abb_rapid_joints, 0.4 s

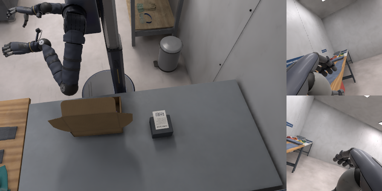R joints -7 18 -21 133 -26 -46 53, 506 -148 213, 72 19 -67, 70 -20 69, 83, tips 15 -2 125, 21 95 126, 4 96 125, -12 97 122, -27 97 106. L joints 20 44 -55 135 -35 -70 88, 498 130 222, 71 -19 -67, -70 -20 -69, 47, tips 15 -16 125, 21 -77 125, 4 -78 125, -13 -78 121, -28 -80 109. Torso joints 798. Base. Camera -103 1103 1196, -11 -48 -87, -98 18 3
T_ROB_R: MoveAbsJ [-6.6,18.1,-20.5,133.2,-26.1,-46.0,52.8], vmax, fine, tool0;
T_ROB_R: g_MoveTo 82.8;
T_ROB_R: Set_thumb [14.8,-2.3,124.7];
T_ROB_R: Set_index [21.1,95.2,125.8];
T_ROB_R: Set_middle [3.8,95.9,125.4];
T_ROB_R: Set_ring [-12.4,96.7,121.7];
T_ROB_R: Set_little [-27.3,97.4,105.9];
T_ROB_L: MoveAbsJ [19.5,43.7,-54.7,134.8,-34.8,-69.5,88.4], vmax, fine, tool0;
T_ROB_L: g_MoveTo 46.6;
T_ROB_L: Set_thumb [15.0,-16.0,124.5];
T_ROB_L: Set_index [20.8,-77.4,125.2];
T_ROB_L: Set_middle [4.0,-77.8,125.2];
T_ROB_L: Set_ring [-12.8,-78.3,121.4];
T_ROB_L: Set_little [-27.6,-79.9,109.3];
Set_torso [798.3];
Set_base [0.0,0.0,0.0];

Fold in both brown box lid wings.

T_ROB_R: MoveAbsJ [-6.5,18.0,-20.6,133.2,-26.2,-46.1,52.7], vmax, fine, tool0;
T_ROB_R: Set_thumb [14.9,-2.2,124.7];
T_ROB_R: Set_index [21.1,95.3,125.8];
T_ROB_R: Set_middle [4.2,95.3,125.8];
T_ROB_R: Set_ring [-12.3,96.2,121.1];
T_ROB_R: Set_little [-27.1,97.5,105.7];
T_ROB_L: MoveAbsJ [19.4,44.0,-54.6,134.9,-34.8,-69.4,88.5], vmax, fine, tool0;
T_ROB_L: g_MoveTo 46.8;
T_ROB_L: Set_thumb [15.1,-15.8,124.5];
T_ROB_L: Set_index [20.7,-78.1,125.2];
T_ROB_L: Set_middle [4.0,-77.9,125.2];
T_ROB_L: Set_ring [-12.7,-78.5,121.4];
T_ROB_L: Set_little [-27.5,-79.4,109.2];
Set_base [0.3,0.0,10.5];
